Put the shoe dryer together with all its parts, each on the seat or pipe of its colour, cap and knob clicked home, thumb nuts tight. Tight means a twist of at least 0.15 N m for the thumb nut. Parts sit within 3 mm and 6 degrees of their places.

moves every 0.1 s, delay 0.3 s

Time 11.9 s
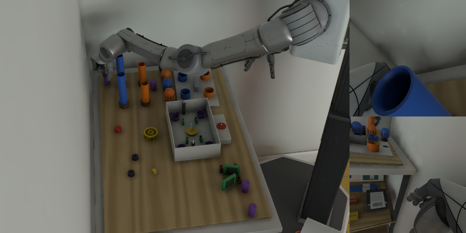C543 R592831672483594472413499549104t509490633i525612635m507613635r489613631e708770656 L425811643500600500562500422010t515470634i517434635m507453578r489456569e515747579

L502451498t501486497m500500497r500499497
L504448497t501486497m500500497r500499497
L509447493t501486497m500500497r500499497
L514449489t501486496m500500497r500499497
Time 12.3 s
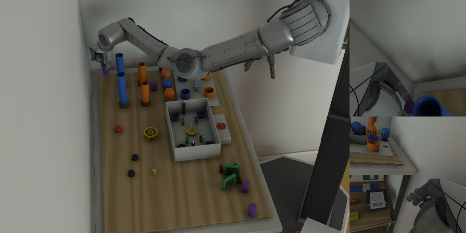C543 R592831672483594472413499549104t509490633i525612635m507613635r489613631e708770656 L425796643500600500562500422010t515469634i517434635m507453574r489456566e514748574

L522456482t501486496m500500497
L529464476500501499500t501487496m500500497r500499498
L535476470500507499500t501487496m500499498r500499499
L540487467500513499500t501487496
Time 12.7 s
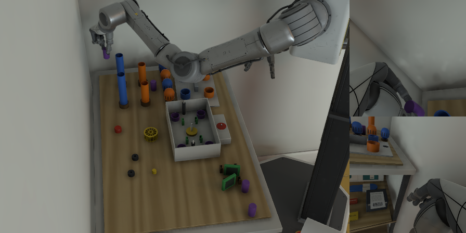C543 R592831672483594472413499549104t509490633i525612635m507613635r489613631e708770656 L430774640499600500562500422010t515469634i517433635m507452571r489455562e511746568

L542496465500516498500t501487497m500499499
L543502465500517498500t501487497
L543506465500517498500t500487497
L542507466499517498500t501486496
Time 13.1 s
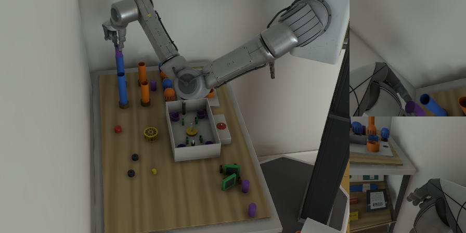C543 R592831672483594472413499549104t509490633i525612635m507613635r489613631e708770656 L445765628499600500552501415010t515469634i517434635m507451568r489454560e514753554

L543508466499518498500t501486496
L542508465500518499500t501486496
L542510465500517499500t500487496
L542512466500517498500t500487496
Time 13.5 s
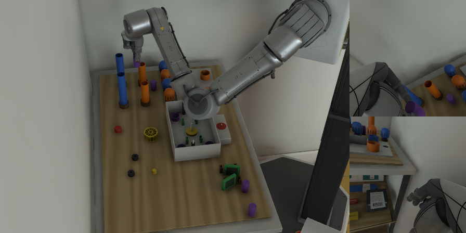C543 R592831672483594472413499549104t509490633i525612635m507613635r489613631e708771656 L464767613499600499529500404011t515469634i517434635m507451568r489454560e521760537

L540517467500517498500t500487497e523509472
L538523468500517498500t500486497e525510475
L534531472500517498500t500486497
L529538476500517499500t500486496
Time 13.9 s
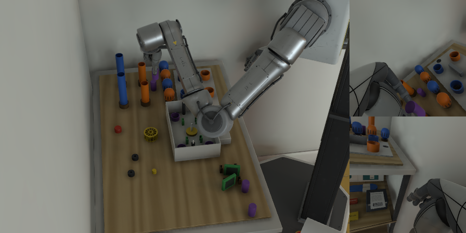C543 R592831672483594472413499549104t509490633i525612635m507613635r489613631e708771656 L482771599499600500504500400011t515469634i517434635m507451568r489454560e531764520

L522543481500517499500t500486496
L515544487500516499500t500486496
L508539493500512499500t500487496
L504531496500509499500t500487496e504506507
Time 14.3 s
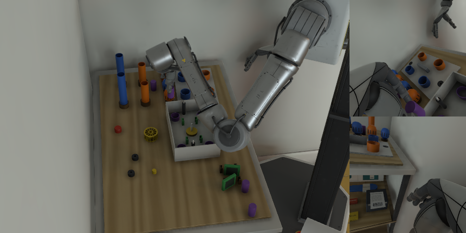C543 R592831672483594472413499549104t509490633i525612635m507613635r489613631e708771656 L495785588499600500479499402011t515469634i517434635m507451568r489454560e543768509

L502517498t500486496
Lt500486496
Lt500486497
Lt500486497
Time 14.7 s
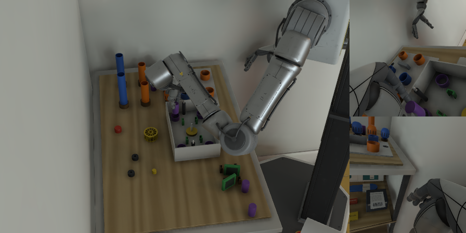C543 R592831672483594472413499549104t509490633i525612635m507613635r489613631e708771656 L498801585501600500463500407011t515469634i517434635m507451568r489454560e549771507

Lt500486496
Lt500486496
L500500499t500486496
L499501499t500486496
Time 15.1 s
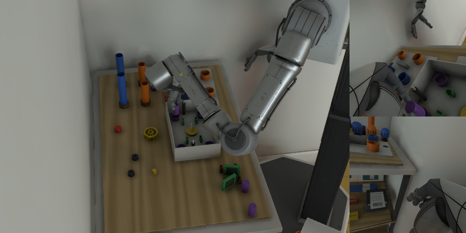C543 R592831672483594472413499549104t509490633i525612635m507613635r489613631e708771656 L498801585500600500463500407011t515469634i517434635m507451568r489454560e549771507

Lt500486496
Lt500486496
Lt500486496
Lt500486496
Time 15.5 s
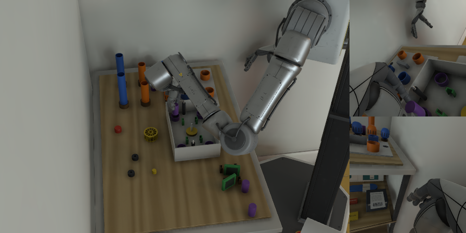C543 R592831672483594472413499549104t509490633i525612635m507613635r489613631e708771656 L498801585500600500463500407011t515469634i517434635m507451568r489454560e549771507

L501501500500501500500t500486496
L500504502498501499500t500486496
L500506502498500498500t500486496
L500506501t500486496
L501506499t500486496
L501507499t500486496
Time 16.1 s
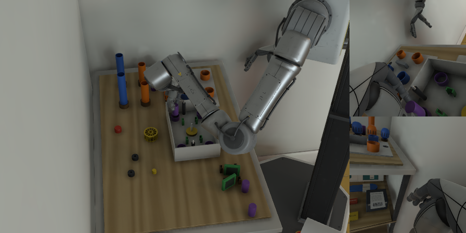C543 R592831672483594472413499549104t509490633i525612635m507613635r489613631e708771656 L498802586502600498462499407010t515469634i517434635m507451568r489454560e548771508

L501509499t500486496
L500510499t500486496
L500510499t500486496
L501507499t500486496
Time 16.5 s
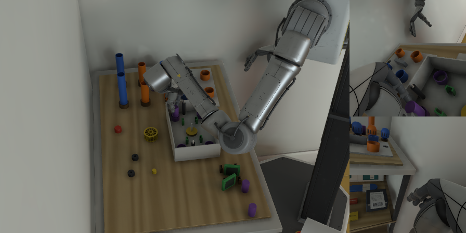C543 R592831672483594472413499549104t509490633i525612635m507613635r489613631e708771656 L498805587502600498462499407010t515469634i517434635m507451568r489454560e548771509

L501504498t500486496
Lt500486496
Lt500486496
Lt500486496
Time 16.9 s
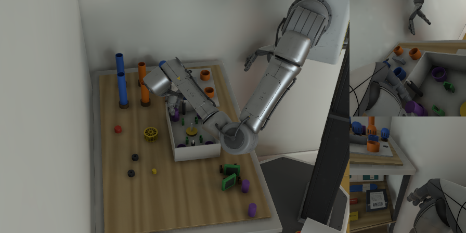C543 R592831672483594472413499549104t509490633i525612635m507613635r489613631e708771656 L498809587502600498462499407011t515469634i517434635m507451568r489454560e549772510

Lt500486496
Lt500493498i501507498
L500501498t500500501i500501500
Lt500501500i500499500
hold
L500501498t500500499i500499500
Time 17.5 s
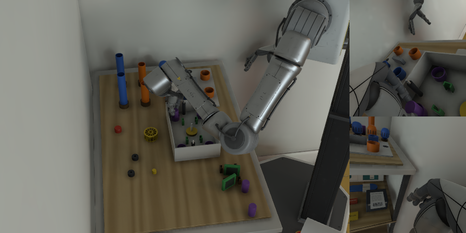C543 R592831672483594472413499549104t509490633i525612635m507613635r489613631e708771656 L498809586502600498462499407011t515470634i517434635m507451568r489454560e549772509

Lt500501500i500499500
L500493499500501500500t499504500i499495500m500500501
L499482500500502500500t499504500i499492500m500500502r500502505
L495476509500505500500t500503500i500494500m500502507r500501506
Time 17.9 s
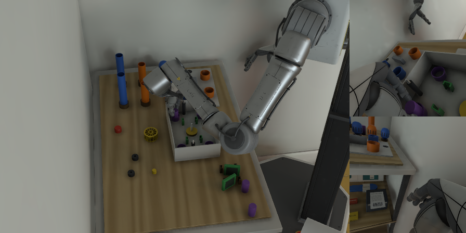C543 R592831672483594472413499549104t509490633i525612635m507613635r489613631e708771656 L498809586502600498462499407014t515471634i517432636m507451568r489454560e549772509

L489479524501510500500t500499500i500498500m500503507r500501506
L483484536501513500500m500501507r500501506
L481488541501514501500m500499504e461490546
L480491542501515501500m500499504r500501503e463489550
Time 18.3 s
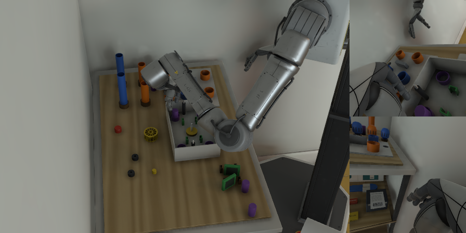C543 R592830672483594472413499549104t509490633i525612635m507613635r489613631e708771656 L496802589502600498457499410020t514475634i516425636m507453572r489455565e545770510

L481494542501515500500e466485551
L481495543501515501500r500500501e468481553
L480498543501515501500m500500502
L481504540501514501500
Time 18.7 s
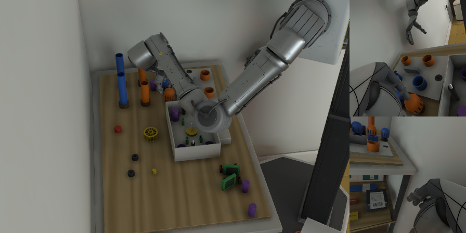C543 R592831672483594472413499549104t509490633i525612635m507613635r489613631e708771656 L487797608501600498438500421018t515473634i516425636m507453578r489456570e530766527

L483510536501513501500
L487515528501511501500
L493520516501509501500
L497517506501506501500
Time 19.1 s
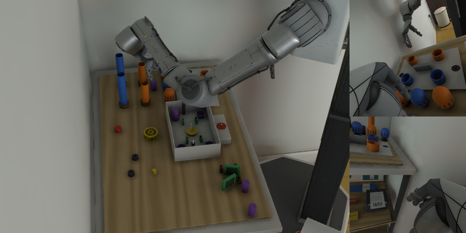C543 R592831672483594472413499549104t509490633i525612635m507613635r489613631e708770656 L479798626501600499422500437018t515473634i516425636m507453580r489456571e518757549

L500508500
L501501499500501501500
hold
hold
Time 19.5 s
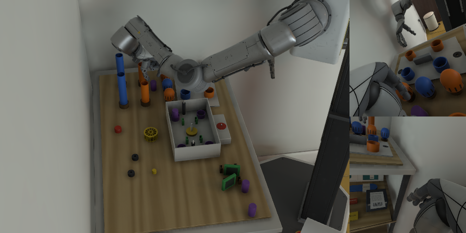C543 R592831672483594472413499549104t509490633i525612635m507613635r489613631e708770656 L475805633501600500415501447018t515473634i516425636m507453580r489456571e514752563

L501506499501500501500
L501512499
L501513499500499501500
L501511499
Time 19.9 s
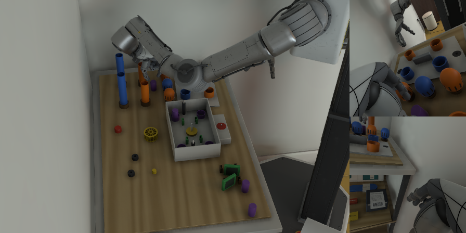C543 R592831672483594472413499549104t509490633i525612635m507613635r489613631e708770656 L475805633500600499415500447018t515473634i516425636m507453580r489456571e514752563

L501508499
L501505499
L501502499
hold
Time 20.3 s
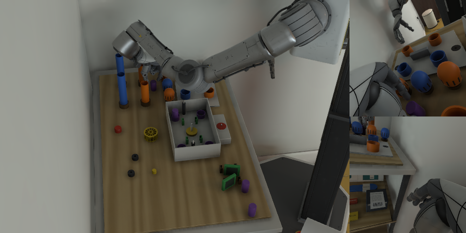C543 R592831672483594472413499549104t509490633i525612635m507613635r489613631e708770656 L475811634499600499415499447018t515473634i516425636m507453580r489456571e516753564

hold
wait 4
L502499498
hold
hold
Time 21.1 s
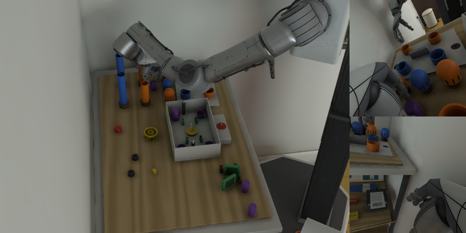C543 R592831672483594472413499549104t509490633i525612635m507613635r489613631e708770656 L475812634499600500415499447018t515473634i516425636m507453580r489456571e516754564

hold
L501500499t501497500i500504500
Lt501495500i500506500
hold
Lt500496500i500506500
Lt500499500i500506500
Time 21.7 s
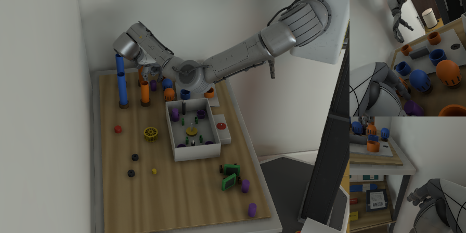C543 R592831672483594472413499549104t509490633i525612635m507613635r489613631e708770656 L476812634499600500415499447017t515473634i516426636m507453580r489456571e516754564

Lt500497499i501504499m500500499
Lt501491498i502509497m500500497r500500498
Lt501485496i502513495m500500496r500500497
Lt501485496r500500497
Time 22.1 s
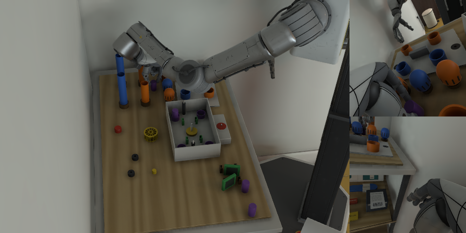C543 R592831672483594472413499549104t509490633i525612635m507613635r489613631e708770656 L476812634499600500415499447011t515469634i516431636m507453580r489456571e516754564

Lt502484496i502513496m500500497r500500497
Lt501485496m500500497r500500497
Lt501485496m500500497r500500497
Lt501485496m500500497r500499497
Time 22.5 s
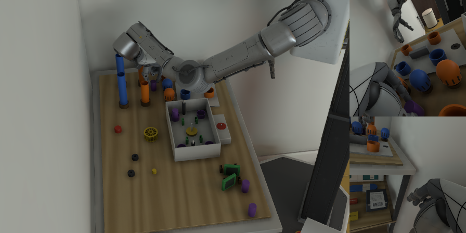C543 R592831672483594472413499549104t509490633i525612635m507613635r489613631e708770656 L475812634499600500415499447010t515469634i517433635m507453577r489456569e516754564

Lt501485496m500500497r500499497
L501493498t501485496m500500497r500499497
L501483498501498500500t501485496m500500497r500499497
L503472496500495500500t501486496m500500497
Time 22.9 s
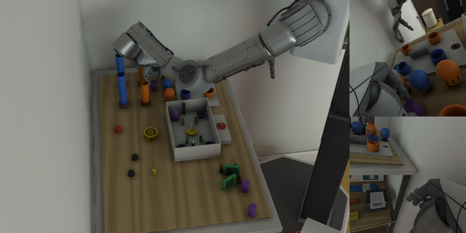C543 R592831672483594472413499549104t509490633i525612635m507613635r489613631e708770656 L476812634499600500415499447009t515468634i517433635m507453573r489456565e516754564

L507462493500493500500t501486496m500499498r500499498
L513457487500491500500t502486496m500499498r500499499
L520458480500489499500e499499463
L528464473500489499500e502501455
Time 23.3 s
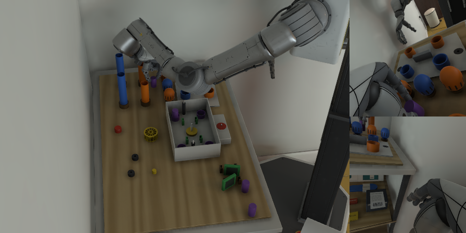C543 R592831672483594472413499549104t509490633i525612635m507613635r489613631e708770656 L476805633499600500417499444009t515468634i517433635m507453570r489455561e516754561

L535473467500490499500
L538482464501489498500
L539490462501489498500
L541496461500489498500
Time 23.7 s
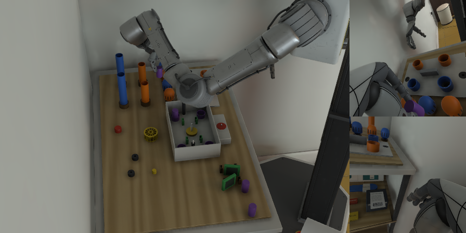C543 R592831672483594472413499549104t509490633i525612635m507613635r489613631e708771656 L484788626498600499427498432010t516468634i517432635m507452568r489454560e516755544

L541501461500489498500
L540507461500489499500e537514461
L539512462500490499500e542514463
L536520465500490498500e544513467
